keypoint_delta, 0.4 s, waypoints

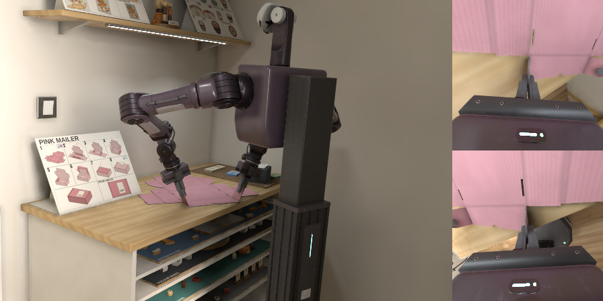R 98 520 1931, -33 93 -17, 82 37 43, 2. L -145 517 1805, 34 92 17, 82 -38 42, 2. Base. Camera 569, 1 18 98, 100 -7 0

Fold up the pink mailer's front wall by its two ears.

R499506545499476438507484435 L468508524547476464546484455 B500500500
